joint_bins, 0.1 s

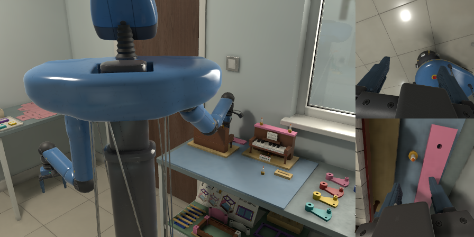R joints 32 45 62 0 -107 -99, 587 -529 791, 0 0 -100, 92 -39 0, 54. L joints 44 -5 112 0 -107 -27, 310 440 660, 0 0 -100, 30 -95 0, 94. Torso joints 526. Base. Camera -1088 -81 1563, 93 -8 -37, -9 -100 -1

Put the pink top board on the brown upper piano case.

129 136 112 128 136 149 147 128 128 128 128 128 128 255 128 128 128 128
